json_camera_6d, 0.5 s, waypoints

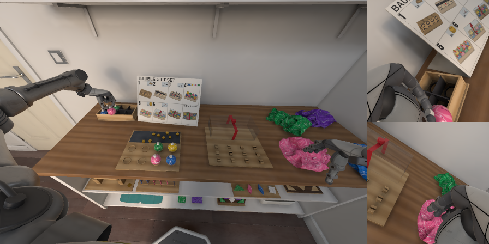R 491 152 449, 0 74 67, 24 -65 72, 104, tips 9 -10 133, 25 112 135, 6 113 135, -11 113 131. L -468 -93 780, 2 75 66, -65 51 -56, 1, tips 18 -38 122, 20 -62 124, 7 -48 68, -11 -46 60. Base. Head 14 42. Camera 1373, 0 -74 -67
{"right": {"position": [0.491, 0.152, 0.449], "rotation": [-0.970, -0.160, 0.181, 0.241, -0.650, 0.721], "gripper": 0.104, "thumb": [0.009, -0.010, 0.133], "index": [0.025, 0.112, 0.135], "middle": [0.006, 0.113, 0.135], "ring": [-0.011, 0.113, 0.131]}, "left": {"position": [-0.468, -0.093, 0.780], "rotation": [0.761, 0.420, -0.494, -0.648, 0.514, -0.562], "gripper": 0.001, "thumb": [0.018, -0.038, 0.122], "index": [0.020, -0.062, 0.124], "middle": [0.007, -0.048, 0.068], "ring": [-0.011, -0.046, 0.060]}, "base": [0.000, 0.000, 0.000], "head": [0.244, 0.733]}

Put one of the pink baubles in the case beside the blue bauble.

{"right": {"position": [0.491, 0.153, 0.449], "rotation": [-0.970, -0.161, 0.180, 0.241, -0.649, 0.721], "gripper": 0.104, "thumb": [0.009, -0.010, 0.133], "index": [0.025, 0.112, 0.135], "middle": [0.007, 0.113, 0.135], "ring": [-0.011, 0.113, 0.131]}, "left": {"position": [-0.503, -0.116, 0.821], "rotation": [0.856, 0.346, -0.384, -0.517, 0.572, -0.637], "gripper": 0.000, "thumb": [0.018, -0.045, 0.120], "index": [0.021, -0.054, 0.121], "middle": [0.007, -0.048, 0.068], "ring": [-0.011, -0.045, 0.061]}, "base": [0.000, 0.000, 0.000], "head": [0.244, 0.733]}
